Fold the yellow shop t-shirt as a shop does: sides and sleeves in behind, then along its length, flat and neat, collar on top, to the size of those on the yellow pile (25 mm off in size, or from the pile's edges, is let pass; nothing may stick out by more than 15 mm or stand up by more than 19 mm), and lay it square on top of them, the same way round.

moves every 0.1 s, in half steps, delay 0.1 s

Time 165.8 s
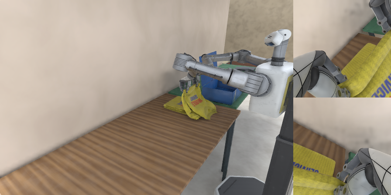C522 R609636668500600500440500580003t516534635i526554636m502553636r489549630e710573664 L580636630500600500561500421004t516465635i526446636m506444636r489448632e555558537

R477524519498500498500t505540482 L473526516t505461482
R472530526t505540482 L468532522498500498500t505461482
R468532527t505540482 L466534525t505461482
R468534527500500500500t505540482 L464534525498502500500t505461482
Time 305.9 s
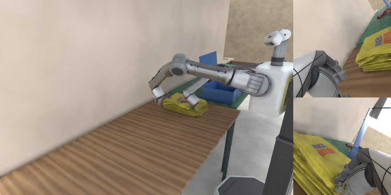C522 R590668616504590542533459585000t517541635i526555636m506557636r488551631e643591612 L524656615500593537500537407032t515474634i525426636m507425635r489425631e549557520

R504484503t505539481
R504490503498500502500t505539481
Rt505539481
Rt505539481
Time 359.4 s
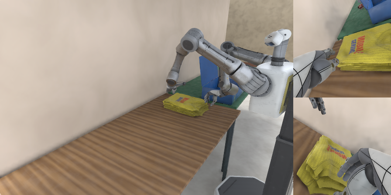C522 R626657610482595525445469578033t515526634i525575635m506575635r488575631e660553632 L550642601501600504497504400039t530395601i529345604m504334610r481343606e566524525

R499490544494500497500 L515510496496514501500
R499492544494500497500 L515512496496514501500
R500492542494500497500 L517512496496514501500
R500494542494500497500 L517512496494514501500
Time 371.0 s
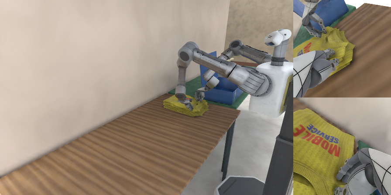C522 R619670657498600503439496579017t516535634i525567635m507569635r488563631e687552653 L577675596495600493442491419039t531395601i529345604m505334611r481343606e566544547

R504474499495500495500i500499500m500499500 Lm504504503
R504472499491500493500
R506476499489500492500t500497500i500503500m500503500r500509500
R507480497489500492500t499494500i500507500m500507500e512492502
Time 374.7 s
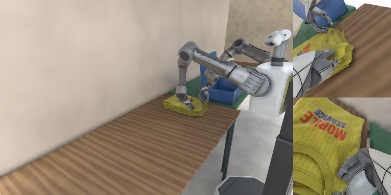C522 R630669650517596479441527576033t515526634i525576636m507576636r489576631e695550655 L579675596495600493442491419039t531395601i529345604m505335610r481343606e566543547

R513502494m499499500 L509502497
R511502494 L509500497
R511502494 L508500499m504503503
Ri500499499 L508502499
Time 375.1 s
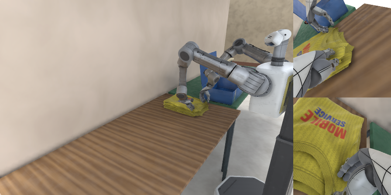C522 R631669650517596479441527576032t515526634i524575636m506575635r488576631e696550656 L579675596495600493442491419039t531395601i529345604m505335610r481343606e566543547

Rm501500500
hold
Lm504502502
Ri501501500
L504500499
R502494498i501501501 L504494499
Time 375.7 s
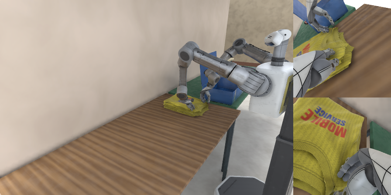C522 R632670649517596478441527576032t515526634i525574635m507574635r488576631e696550656 L580675596495600493442491419039t531395601i529345604m505335610r481343606e567543548

R502488498m500501500 L502486498
R502482498 L503476496
R502476498 L501470496m501501502
R500470498i499500500 L495464495m498499500
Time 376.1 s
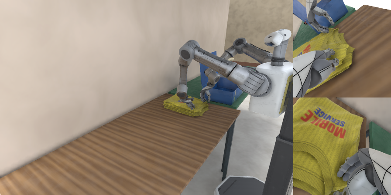C522 R632668649517596478441528576032t515526634i525575636m507575635r488576631e697549656 L580672596494600492442490419038t531395601i529345604m508336612r481343606e568541548

R500468498 L487464494m497498498
R500470500 L479466491
R500470500 L474472486e495486481
R500470500 L470482485502500498500
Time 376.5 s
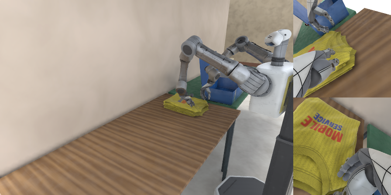C522 R632662649517596478441528576033t515526634i525575636m507575635r488576631e700545655 L577665595494599492441490420039t531395601i529345604m506335611r481343606e570534546

R500470500 L470492485m499500500
R498470502 L470498487505500497500
R500470502 L471498490507500495500
R500470500 L467500489507500495500
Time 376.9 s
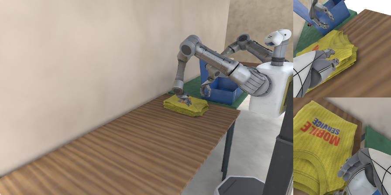C522 R632655650517596478441528576033t515526634i525575636m507575635r488576631e702542655 L571663592496600494441492420039t531395601i529345604m505335610r481343606e566534539

R500470498 L466500487507500495500
R500470500 L465500489507498495500
R500470500e507488497 L465500491507500495500
R500470500e505488495 L461502492509500497500
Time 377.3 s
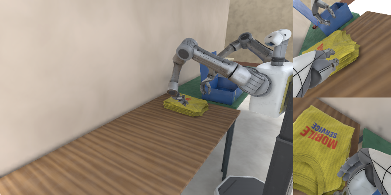C522 R632650650517596478441528576033t515526634i525575636m507575635r488576631e705539654 L564663591499600498441498419039t531395601i529345604m505335610r481343606e560538532

R500470500e507490497 L461502490509500497500
R500470500e508494499 L461504490507500495500
R500472500e506494499 L463504492505500495500
R500480500 L470504496505500497500
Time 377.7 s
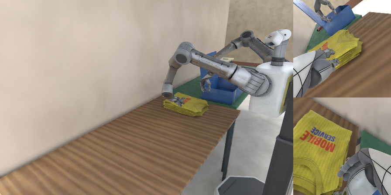C522 R631643651517596478441528576033t515526634i525575636m507575635r488576631e707535653 L556664589502600504441505420039t531395601i529345604m505335610r481343606e555543525

R500486500 L480502497
R502492500 L492500497502500500500
L500498498
hold
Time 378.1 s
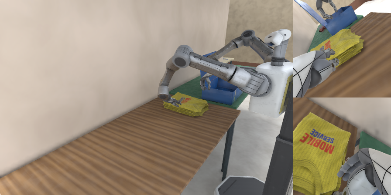C522 R631640651517596478441528576033t515526634i525575636m507575635r488576631e709534653 L550665588505600506441508420039t531395601i529345604m505335610r481343606e553546523

hold
hold
hold
R507498495
R512496488
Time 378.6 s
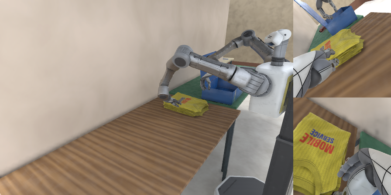C522 R631640651517596478441528576033t515526634i525575636m507575635r488576631e709534653 L550665588505600507441508420039t531395601i529345604m505335610r481343606e553546523

R519494481
R526492478
R528492474
R528492472
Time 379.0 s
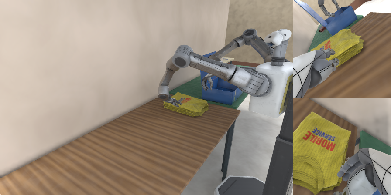C522 R635639647517596478441527576033t515526634i525575636m507575635r488576631e711532652 L550665588505600507441508420039t531395601i529345604m505335610r481343606e553546523

R528492472
R528494476e509488495
R521496481
R514496486
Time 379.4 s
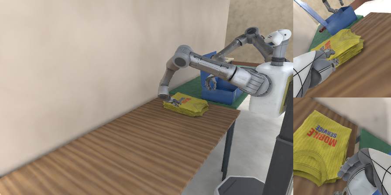C522 R640637642517596479441527576033t515526634i525575636m507575635r488576631e714529651 L550665588505600507441508420039t531395601i529345604m505335610r481343606e553546523

hold
R505498497
hold
hold
R497498504
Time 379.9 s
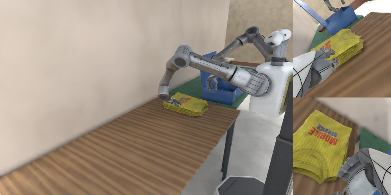C522 R641637640517596478441528576033t515526634i525575636m507575635r488576631e715528650 L550665588505600507441508420039t531395601i529345604m505335610r481343606e553546523

R491498509502498502500
R482500515503498505500
R477500521503498505500
R472500526505496505500
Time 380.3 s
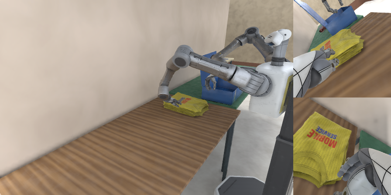C522 R638637643516597480440526576033t515526634i525575636m507575635r488576631e714529651 L550665588505600507441508420039t531395601i529345604m505335610r481343606e553546523

R470500528505496505500
R470500526505496505500
R472500526505498505500e478510501
R472498528505498505500
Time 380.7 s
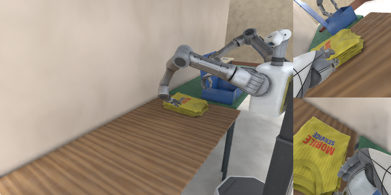C522 R632638648514598483437522575033t515526634i525575636m507575635r488576631e711531652 L550665588505600507441508420039t531395601i529345604m505335610r481343606e553546523

R472498526505496505500
R472500526507496507500
R470500528507496507500
R470500528505498505500
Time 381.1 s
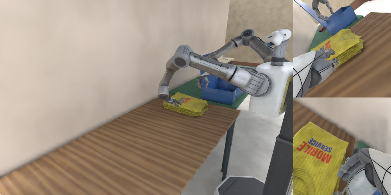C522 R624638655510599488435516574033t515526634i525575636m507575635r488576631e707533652 L550665588505600507441508420039t531395601i529345604m505335610r481343606e553546523

R472500526505498505500
R472500526505496505500
R472500526505496505500
R472500528505498507500e478516501
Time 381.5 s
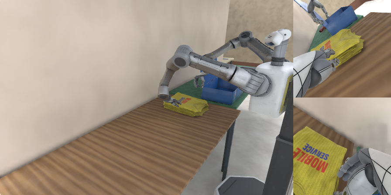C522 R618638661508599491433512573033t515526634i525575636m507575635r488576631e704536652 L550665588505600507441508420039t531395601i529345604m505335610r481343606e553546523

R470498528507498507500
R472498524507496505500
R476500523505496505500
R481500519503498505500
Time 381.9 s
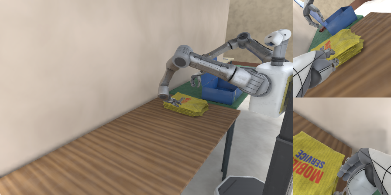C522 R610638668504600496430506572033t515526634i525575636m507575635r488576631e700538652 L550665588505600507441508420039t531395601i529345604m505335610r481343606e553546523

R488500512
R495498505502500502500
hold
hold
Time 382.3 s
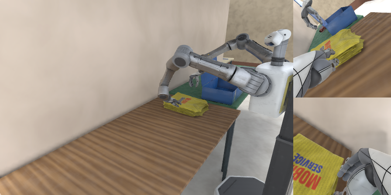C522 R607639671503600497430504571033t515526634i525575636m507575635r488576631e698540653 L550665588505600507441508420039t531395601i529345604m505335610r481343606e553546523

hold
R497500504
R490500511
R483502518
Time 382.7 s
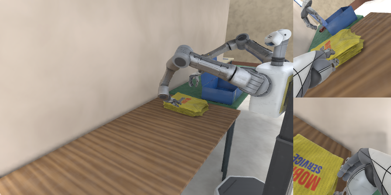C522 R607639671503600497430504571033t515526634i525575636m507575635r488576631e698541653 L550665588505600507441508420039t531395601i529345604m505335610r481343606e553546523

R478504525
R474506528
R472506528
R472504528
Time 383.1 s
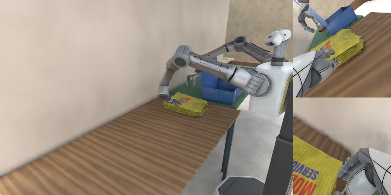C522 R601640677503600497430504571033t515526634i525575636m507575635r488576631e695546654 L550665588505600507441508420039t531395601i529345604m505335610r481343606e553546523

R474504526
R481502519
R490502513
R495498505
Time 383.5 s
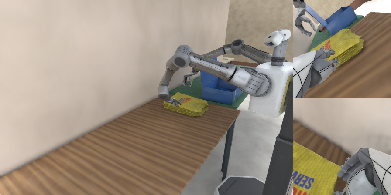C522 R596641682503600497430504571033t515526634i525575636m507575635r488576631e691552654 L550665588505600507441508420039t531395601i529345604m505335610r481343606e553546523

hold
hold
hold
R499502504
R492506511498500498500
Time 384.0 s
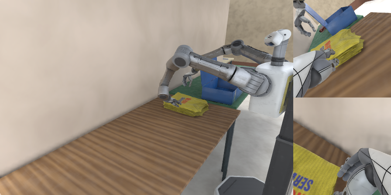C522 R595641682503600497430504571033t515526634i525575636m507575635r488576631e691553654 L550665588505600507441508420039t531395601i529345604m505335610r481343606e553546523

R485512516
R481518521496500497500
R478522523496500497500
R478522523496500497500
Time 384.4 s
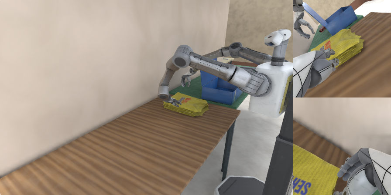C522 R592644686505600495430507571033t515526634i525575636m507575635r488576631e687559654 L550665588505600507441508420039t531395601i529345604m505335610r481343606e553546523

R481526521496500497500
R481526519498500498500
R481526517498500498500
R481528517498500498500
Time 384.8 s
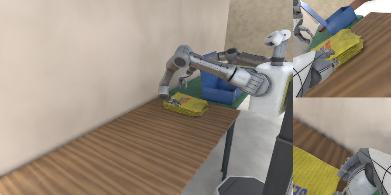C522 R587649691507599492430510571033t515526634i525575636m507575635r488576631e681569653 L550665588505600507441508420039t531395601i529345604m505335610r481343606e553546523

R485530516496500497500
R486530514498500498500
R488532510
R491530507
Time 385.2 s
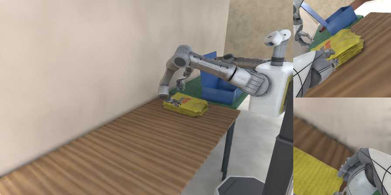C522 R582656695510599490430515570033t515526634i525575636m507575635r488576631e673581649 L550665588505600507441508420039t531395601i529345604m505335610r481343606e553546523

R495524505
R499516504
R502518500
R505522497
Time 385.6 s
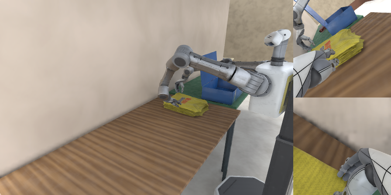C522 R580662697510599490430514570033t515526634i525575636m507575635r488576631e668589644 L550665588505600507441508420039t531395601i529345604m505335610r481343606e553546523

R505522497
R505520495
R505516493
R509514495e490532484
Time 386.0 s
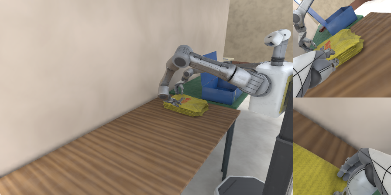C522 R580667697510599490430514570033t515526634i525575636m507575635r488576631e666594642 L550665588505600507441508420039t531395601i529345604m505335610r481343606e553546523

R509510495e492528485
R512510498e494522487
hold
Ri501500499
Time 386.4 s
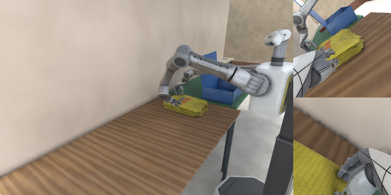C522 R580670697510599490430514570032t515526634i525575636m507575635r488576631e666598641 L550665588505600507441508420039t531395601i529345604m505335610r481343606e553546523

hold
Rm500500501 L502498500
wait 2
Ri499500501
hold
R507496495
R507492497m499502500
